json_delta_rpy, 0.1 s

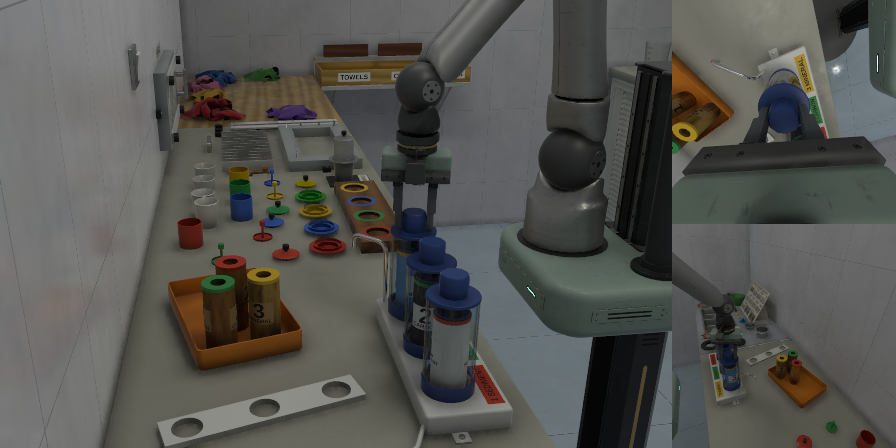R 351 92 211, 0 0 -100, -96 27 0, 41. Base. Camera 635 1209 660, -12 -92 -37, -99 13 0

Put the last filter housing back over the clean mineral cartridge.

{"arm": {"grip": 0.47}}
